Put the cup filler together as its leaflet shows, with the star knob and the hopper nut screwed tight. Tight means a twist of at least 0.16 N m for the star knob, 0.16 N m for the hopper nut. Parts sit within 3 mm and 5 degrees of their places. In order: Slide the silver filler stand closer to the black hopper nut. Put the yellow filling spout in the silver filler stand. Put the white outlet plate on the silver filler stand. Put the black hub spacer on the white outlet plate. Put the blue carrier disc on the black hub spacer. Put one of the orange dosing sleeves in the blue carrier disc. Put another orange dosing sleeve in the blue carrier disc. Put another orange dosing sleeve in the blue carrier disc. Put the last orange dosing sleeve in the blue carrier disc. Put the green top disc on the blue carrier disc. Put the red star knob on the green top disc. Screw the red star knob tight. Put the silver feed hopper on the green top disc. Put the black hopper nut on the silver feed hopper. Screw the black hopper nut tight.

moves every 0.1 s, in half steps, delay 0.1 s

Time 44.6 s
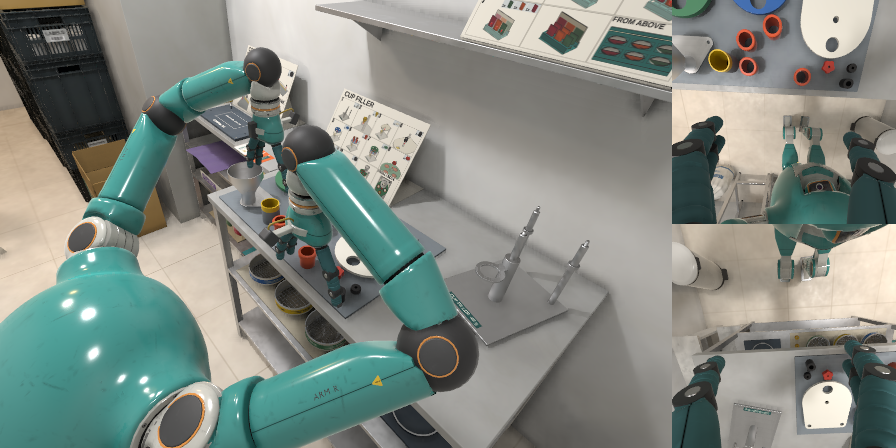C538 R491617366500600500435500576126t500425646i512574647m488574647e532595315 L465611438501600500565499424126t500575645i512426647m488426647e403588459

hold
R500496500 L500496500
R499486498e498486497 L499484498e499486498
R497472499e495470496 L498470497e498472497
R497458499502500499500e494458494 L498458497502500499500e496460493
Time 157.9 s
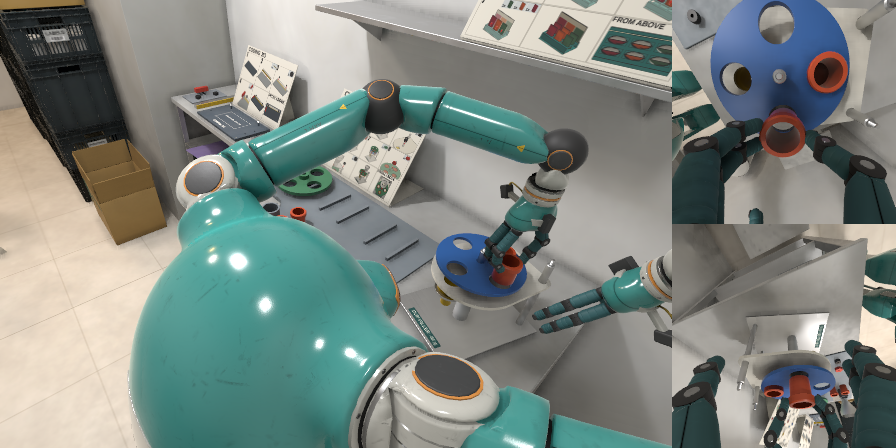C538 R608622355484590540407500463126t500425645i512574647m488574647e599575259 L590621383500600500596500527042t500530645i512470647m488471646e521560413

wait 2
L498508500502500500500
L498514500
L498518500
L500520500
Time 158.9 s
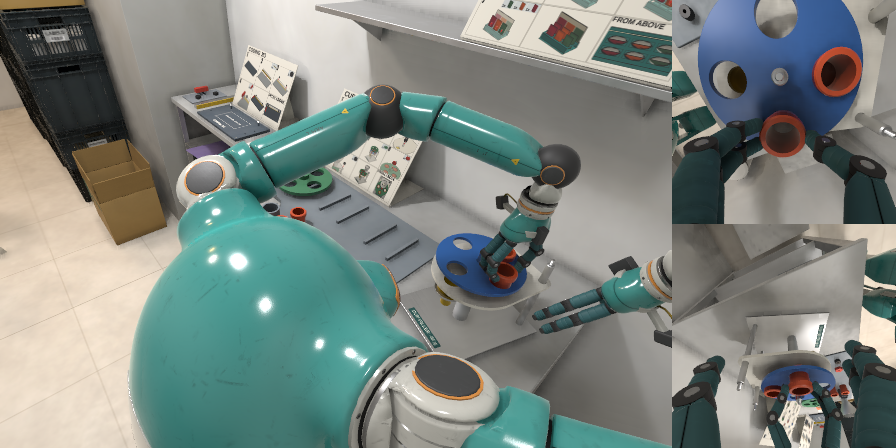C538 R608622355484590540407500463126t500425646i512574647m488574647e599575259 L589630384500600501596500527042t500530645i512470647m488471646e522564414

hold
L500504500
L500500500
hold
hold
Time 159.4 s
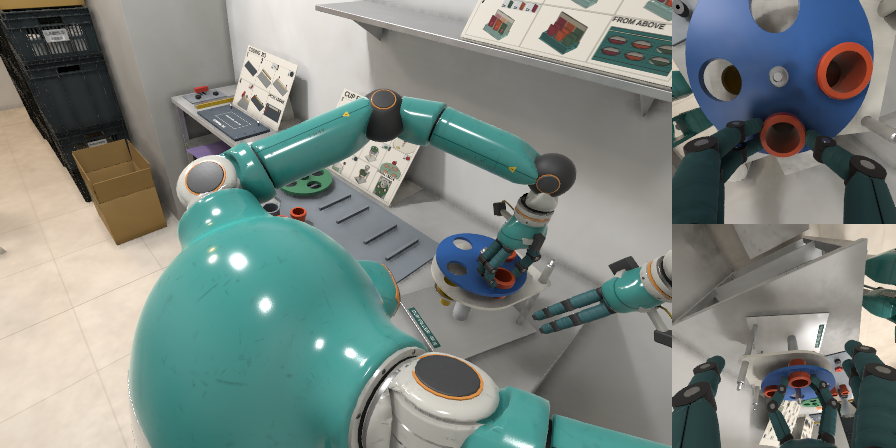C538 R608622355484590540407500463126t500425646i512574647m488574647e599575259 L589632384500600501596500527042t500530645i512470647m488471646e522564414

hold
Lt500492498i500507498m500505499
Lt500501500i500501500m500501500
Lt500502500i500498500m500498500
Lt500503500i500497500m500497500
Lt500503500i500496500m500496500
Lt500506500i500493500m500493500
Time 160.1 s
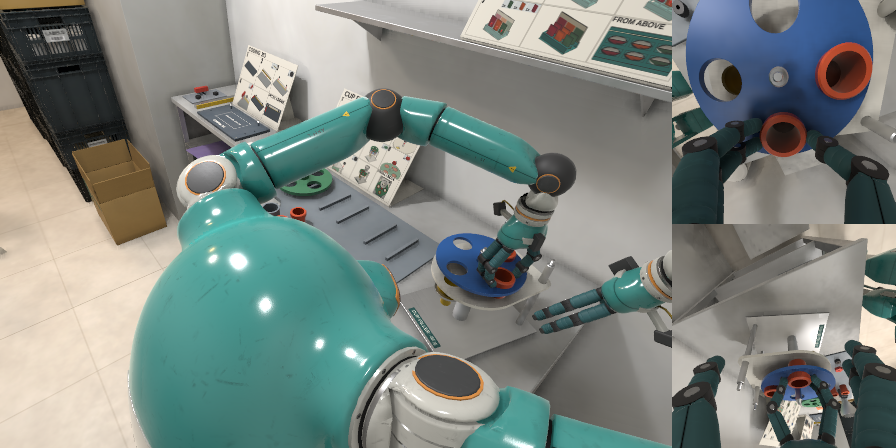C538 R608622355484590540407500463126t500425645i512574647m488574647e599575259 L589632384500600501596500527048t500533645i512468647m488468646e522564414

Li500495500
hold
Lt500502500
hold
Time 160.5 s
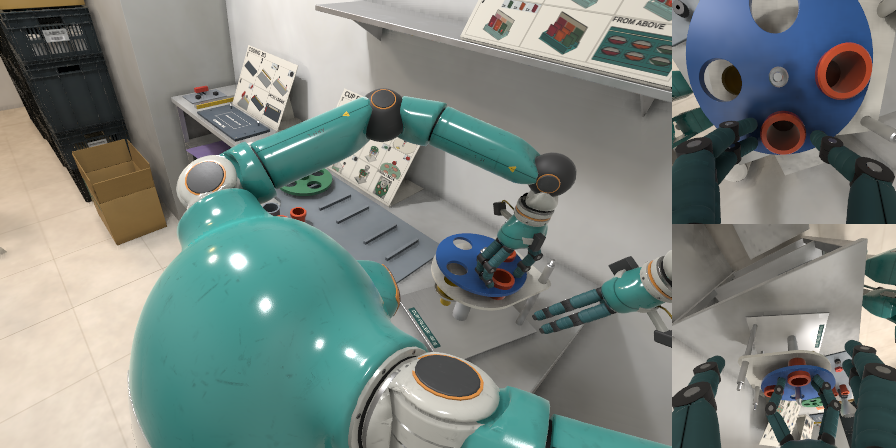C538 R608622355484590540407500463126t500425646i512574647m488574647e599575259 L589632384500600501596500527059t500539645i512463647m488462646e522564414

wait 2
L500474500500502500500t500504500i500496500m500496500
L495448503500504500500
L483426515500512500500
L466422528500518502500
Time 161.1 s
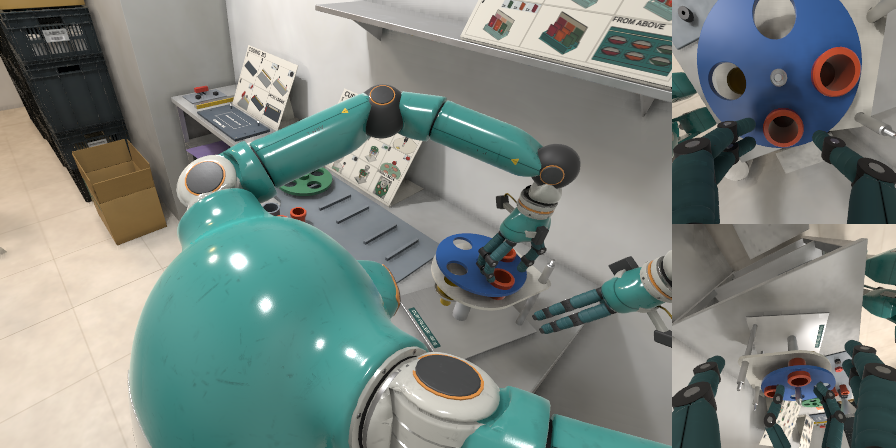C538 R608622355484590540407500463126t500425645i512574647m488574647e599575259 L589624384500600501597500525065t500542645i512460647m488460646e520560415

L443444545500522500500
L424480560500526500500
L419512567500526502500
L418528569500524502500
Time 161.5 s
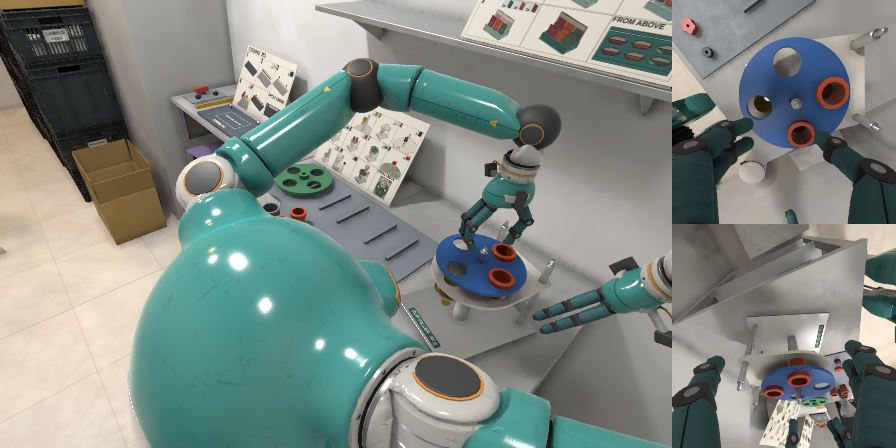C538 R608622355484590540407500463126t500425645i512574647m488574647e599575259 L575615395501600501600499507066t500542645i512459647m488459646e507554431

L419536565500524502500e428504573
L419536563500524502500
L417536564500524502500
L419534565500522500500
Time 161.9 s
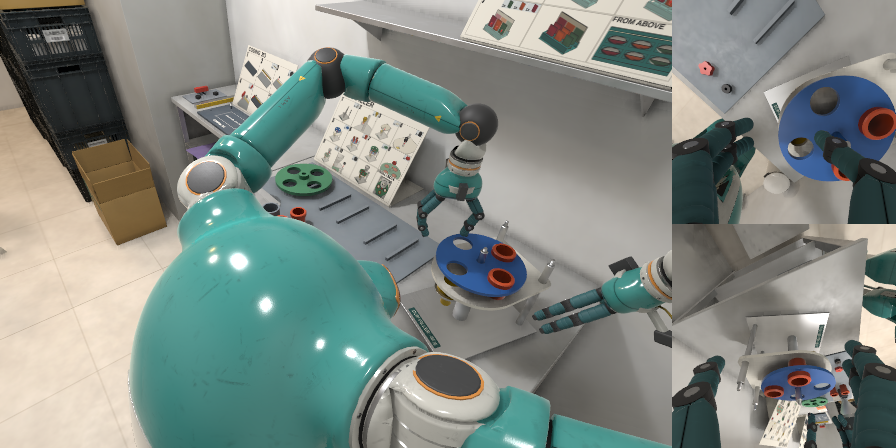C538 R608622355484590540407500463126t500425646i512574647m488574647e599575259 L558623409500600501599500489066t500542645i512459647m488459646e490556446

L419536565500522502500
L419536565500524502500
L419536565500524502500e411518536
L419536565500524502500e408516530
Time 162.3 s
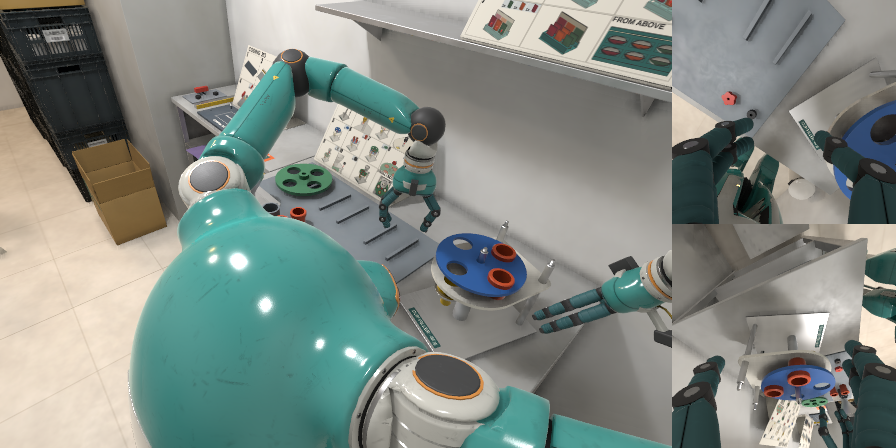C538 R608622355484590540407500463126t500425646i512574647m488574647e599575259 L542630422500600501596500474066t500542645i512459647m488459646e476560454

L419536565500524500500e405518523
L419538565500522500500
L419534565500522500500
L419536563500524502500
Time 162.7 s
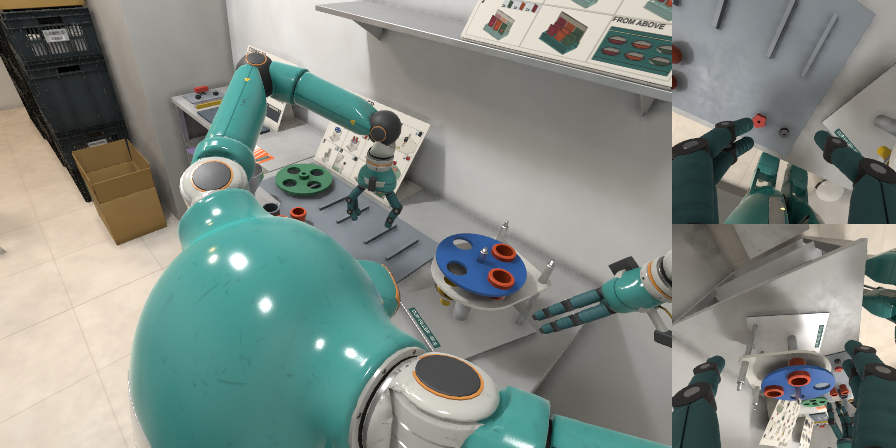C538 R608622355484590540407500463126t500425645i512574647m488574647e599575259 L522639438501600500589500455066t500542645i512459647m488459646e450565460

L419536565500524502500
L419536565500524500500
L419536565500524500500
L421536563500522500500
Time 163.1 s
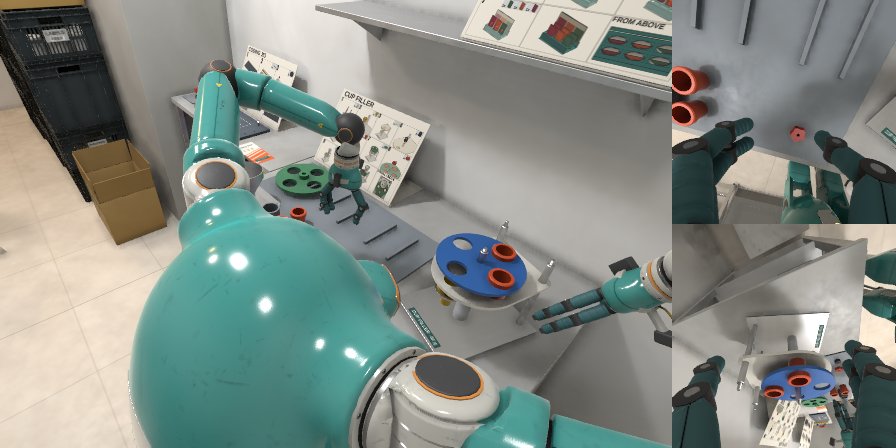C538 R608622355484590540407500463126t500425646i512574647m488574647e599575259 L505647452501600500580500440066t500542645i512459647m488459646e431569459

L421536563500522502500
L428538559500522500500
L451542539500514500500
L474542519502508500500
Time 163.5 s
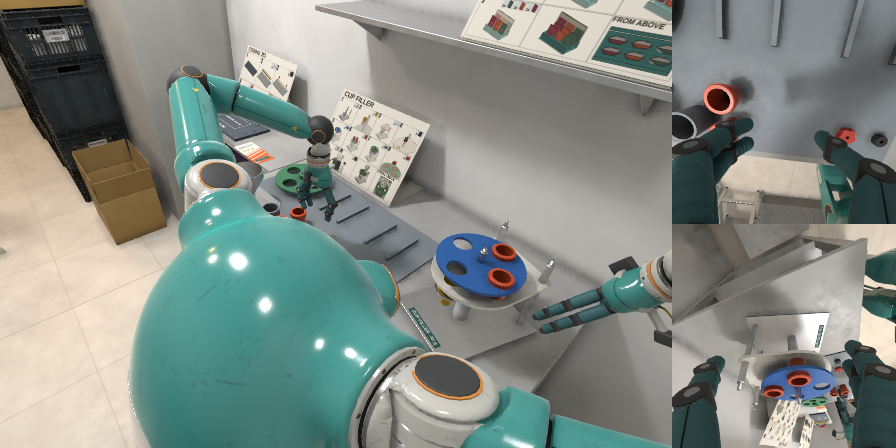C538 R608622355484590540407500463126t500425646i512574647m488574647e599575259 L489655465500600500569499428066t500542645i512459647m488459646e419571455

L491526506
hold
hold
hold
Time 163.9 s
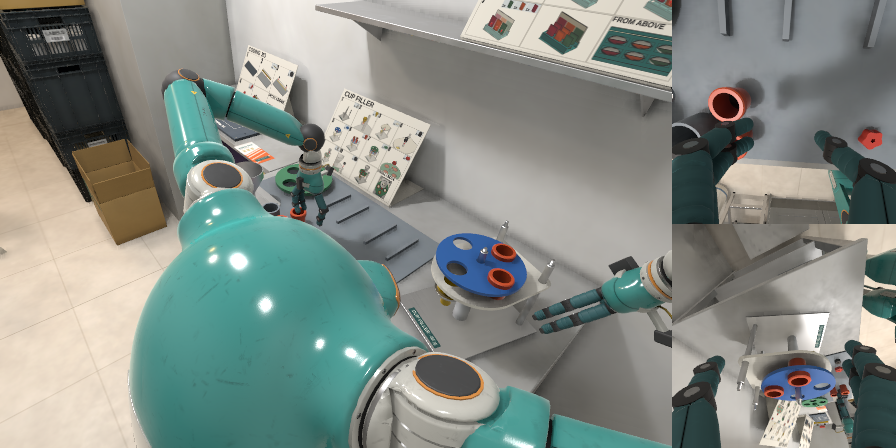C538 R608622355484590540407500463126t500425645i512574647m488574647e599575259 L487659466500600500568500426066t500542645i512459647m488459646e419572455

hold
hold
B501505500
B503512500
B505521500
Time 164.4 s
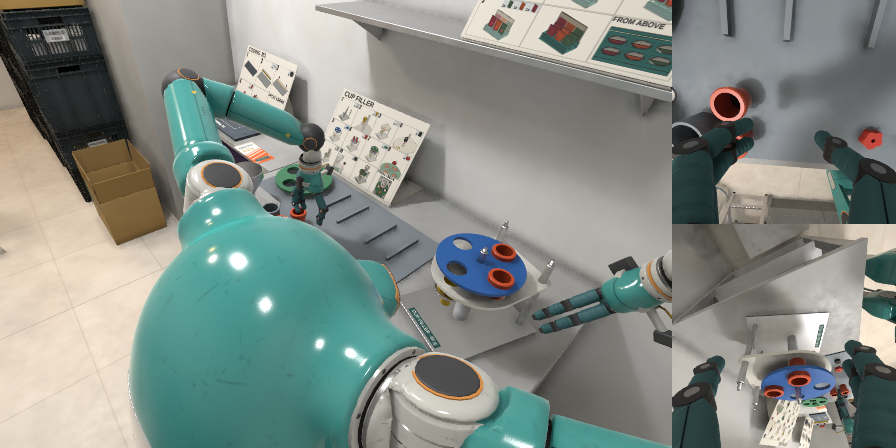C538 R608623355484590541407500463126t500425645i512574647m488574647e599575259 L487659467500600501568501426066t500542645i512459647m488459646e418572456

L499504506498500500500 B506527501
B507529501
B507529500
B506526500
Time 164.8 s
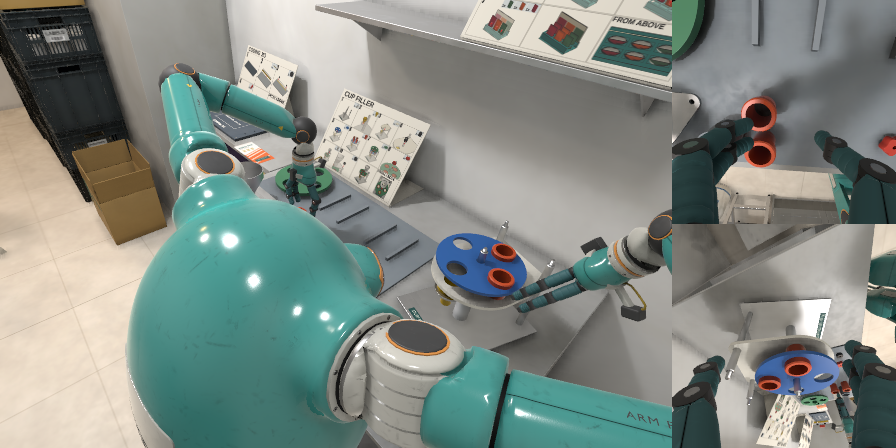C538 R601622368484590540407500463126t500425646i512574647m488574647e593575272 L480660479500600500568500426066t500542645i512459647m488459646e412572468

B504521500
B503513501
hold
hold
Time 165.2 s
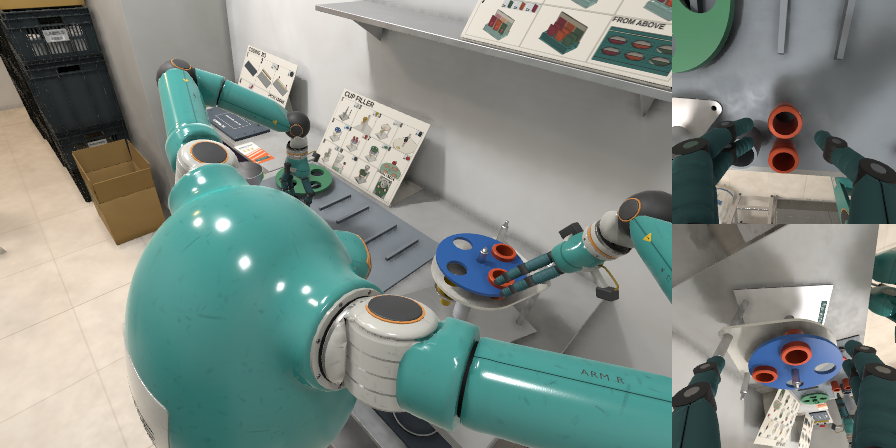C538 R598622375484590540407500462126t500425645i512574647m488574647e590575278 L477660486500600500568500427066t500542645i512459647m488459646e409572474

hold
hold
hold
hold
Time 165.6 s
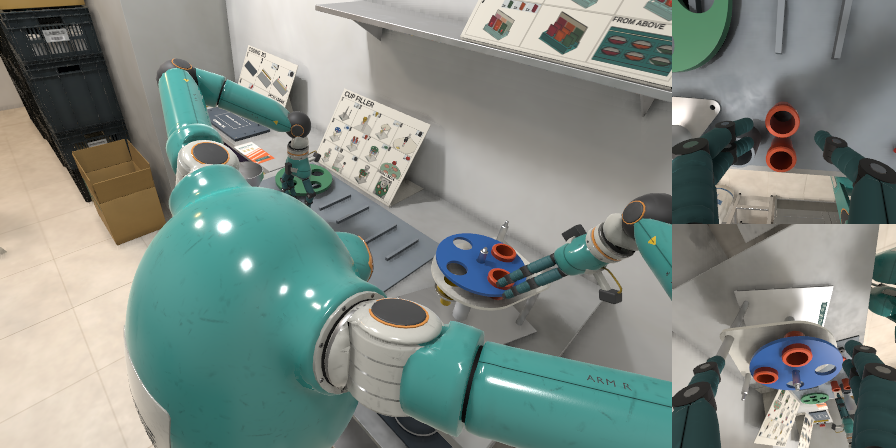C538 R598622374484590540407500462126t500425645i512574647m488574647e590575277 L477659485500600500568500427066t500542645i512459647m488459646e409572473

hold
hold
hold
hold
L497500495
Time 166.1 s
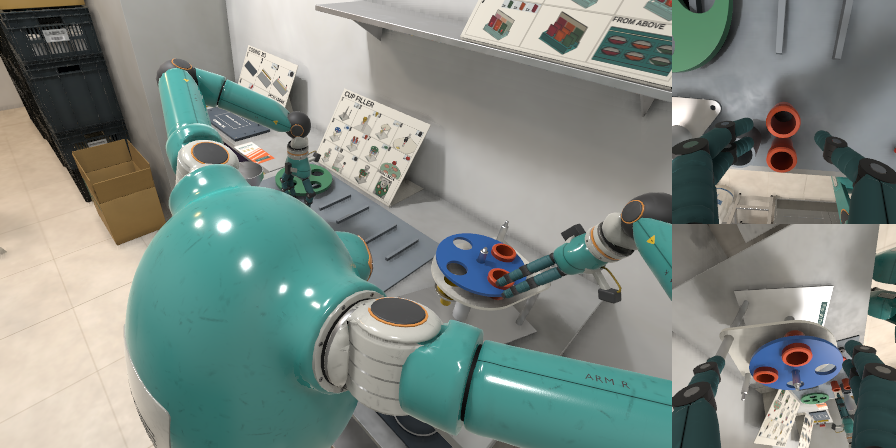C538 R598622374484590540407500462126t500425646i512574647m488574647e590575278 L477659485500600500568500427066t500542645i512459647m488459646e409572474

L494498489
hold
hold
hold
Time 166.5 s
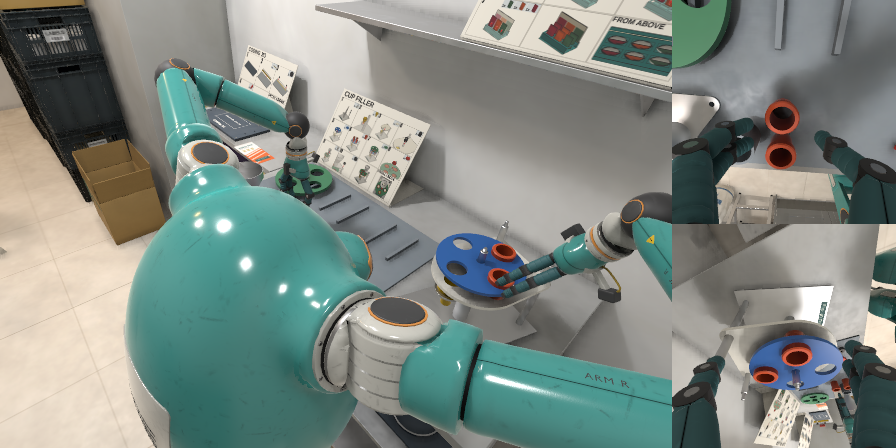C538 R598622374484590540407500462126t500425645i512574647m488574647e590575278 L476659483500600500568500427066t500542645i512459647m488459646e408572473

hold
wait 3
L502516502
L503534507
L503540507
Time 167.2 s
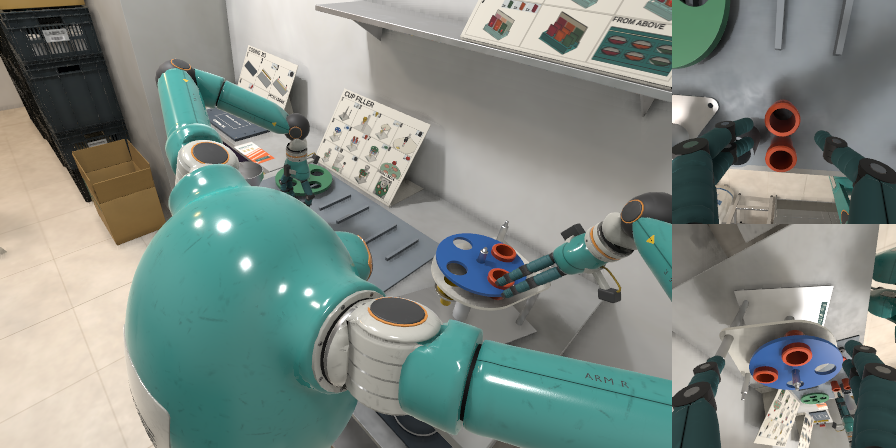C538 R598622374484590540407500462126t500425646i512574647m488574647e590575278 L477663484500600500568500427066t500542645i512459647m488459646e410573474

L502538502
L502532500
L500528500
L500516500
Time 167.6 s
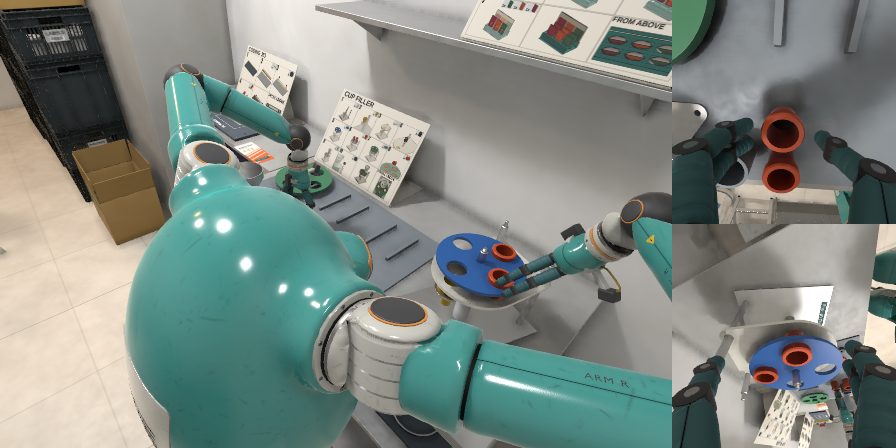C538 R598622374484590540407500462126t500425646i512574647m488574647e590575278 L477669484500600500568500427066t500542645i512459647m488459646e412575475

hold
hold
L500500500t500496500i500504500m500504500
Lt500488500i500512500m500512500
Lt500488500m500512500
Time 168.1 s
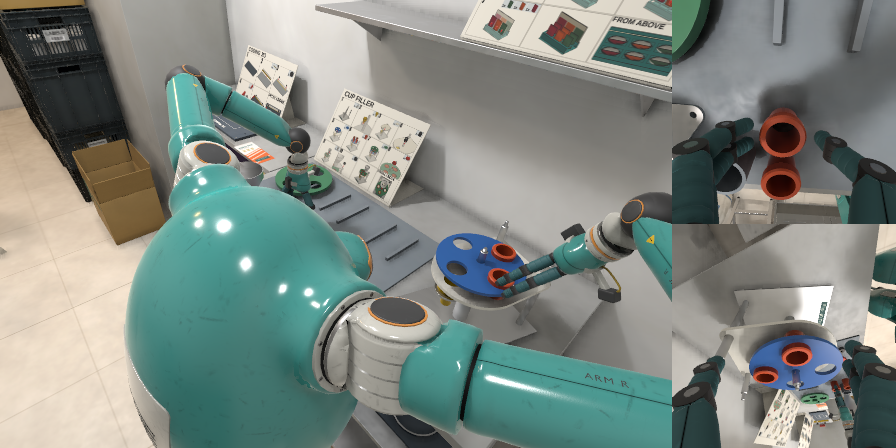C538 R598622374484590540407500462126t500425646i512574647m488574647e590575278 L477671484500600500568500427064t500541645i512460647m488460646e412576476

Lt500488500i500512500m500512500
Lt500499500i500501500m500501500
Lt500495499i500503499m500503499
Lt500489497i500507498m500507498
Lt500484495i500511497m500512497
Lt500485496
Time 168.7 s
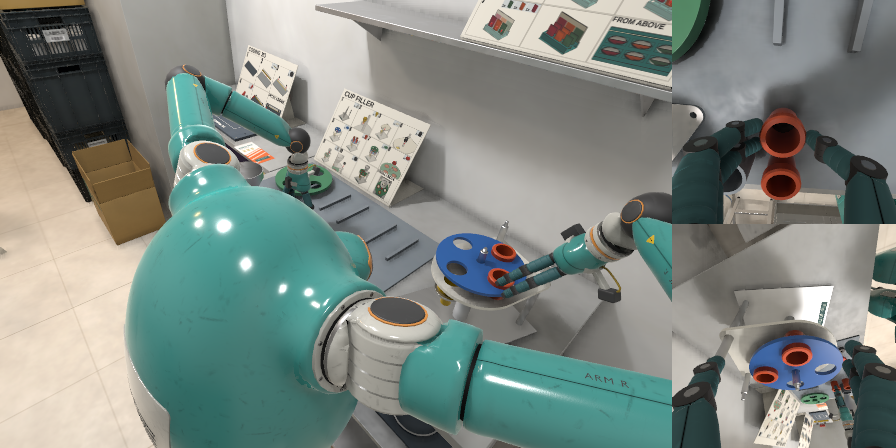C538 R598622374484590540407500462126t500425646i512574647m488574647e590575278 L477671484500600500568500427044t500530645i512470646m488469646e412576476

Lt500485496i500512497m500513497
hold
hold
R504482493 L505476497i500512498
R509466479 L512452490
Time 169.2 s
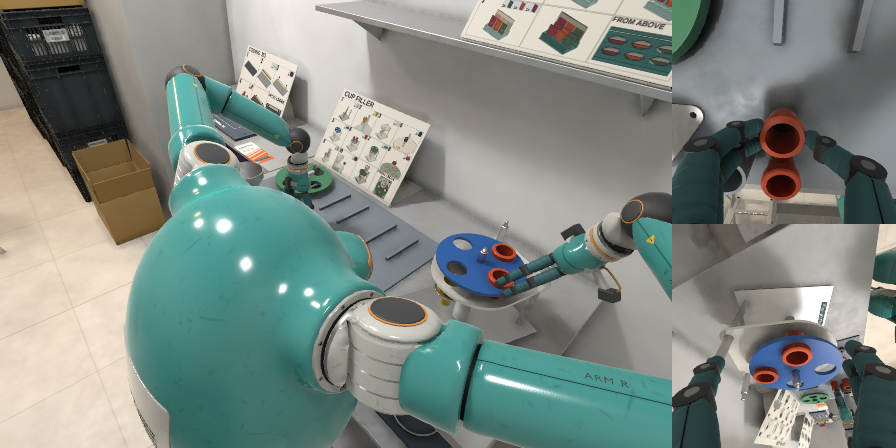C538 R598622374483590540407500462126t500425646i512574647m488574647e590575277 L477670484500600500568500427043t500530645i512470646m488470646e412575476

R518472453 L538444473
R528490428 L563446454500498500500
R532502419 L580452443e561490519
R529508422 L584454440500498500500e572490519
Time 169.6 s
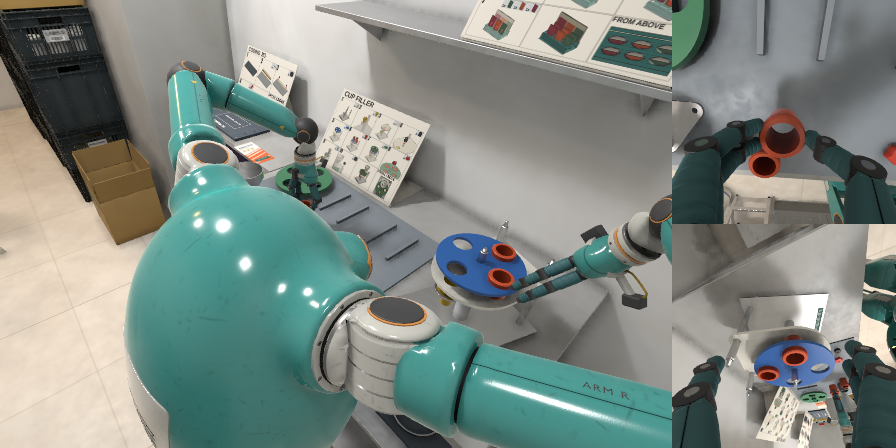C538 R602617364484590540407500463126t500425646i512574647m488574647e586572271 L485660479500600500568500427043t500530645i512471646m488470646e415574476

R519520449 L582458440500496500500e578490517
R509528475 L582458442
R504522491 L584458442
L586456441500498500500
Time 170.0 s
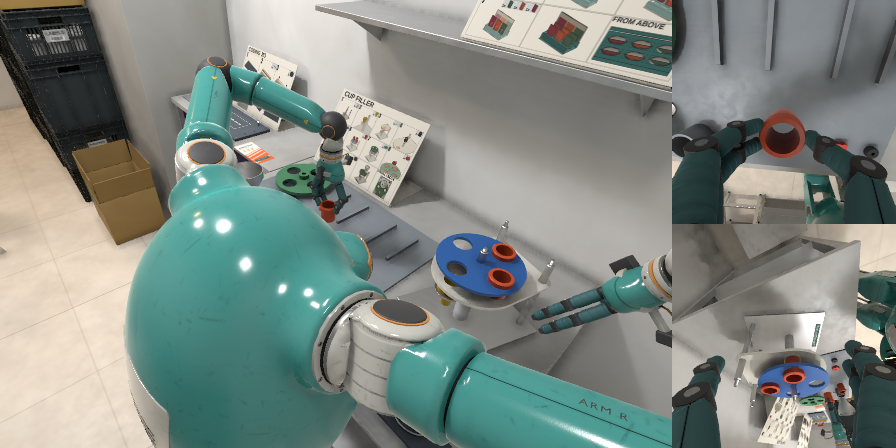C538 R606622353484590540407500462126t500425646i512574647m488574647e580571263 L505649464500600500570500428042t500530645i512471646m488470646e437571480

L584456440
R500500500 L582458440498498500500e593480487
L584458440498496500500
L584458442
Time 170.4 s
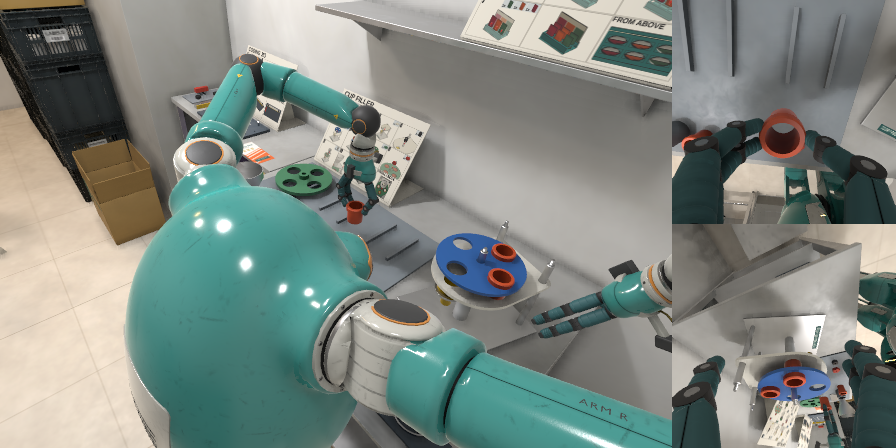C538 R606622352484590540407500462126t500425646i512574647m488574647e580571263 L521641452500600500571500429042t500530645i512471646m488470646e452568479

L584458440500498500500
L584456440500498498500
L582456440500498498500
L582456440e585478449
